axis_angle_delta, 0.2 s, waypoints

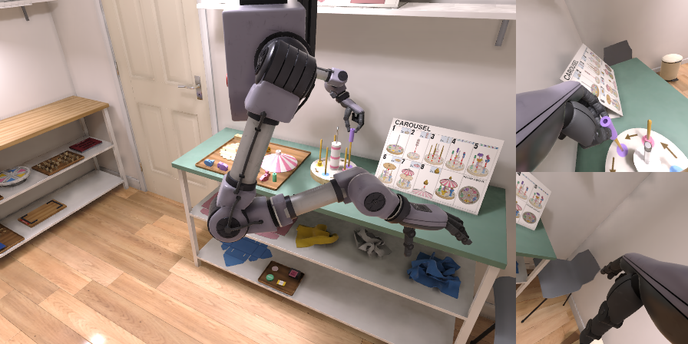R 380 -302 306, 36 -12 -92, 93 13 35, 96, tips 15 -12 123, 26 105 124, 5 106 125, -16 106 122, -40 102 103. L 386 517 222, -8 -28 -96, -94 33 -2, 11, tips 14 -32 124, 22 -61 125, 5 -55 126, -12 -42 59, -27 -39 53. Base. Camera -1 -911 885, -3 85 -52, 100 1 -4

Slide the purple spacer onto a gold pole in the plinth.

right position: 0.0 0.0 0.0; thumb: 0.0 0.0 0.0; index: 0.0 0.0 0.0; middle: 0.0 0.0 0.0; ring: 0.0 0.0 0.0
left position: 0.1 0.0 -4.6; rotation: -0.99 -0.04 0.13 0.6; gripper: 0.0; thumb: 0.1 -0.7 -0.2; index: 0.0 0.3 -0.1; middle: 0.0 0.3 -0.1; ring: 0.0 0.1 0.1; little: 0.0 0.0 0.0
base: -0.1 0.1 0.0
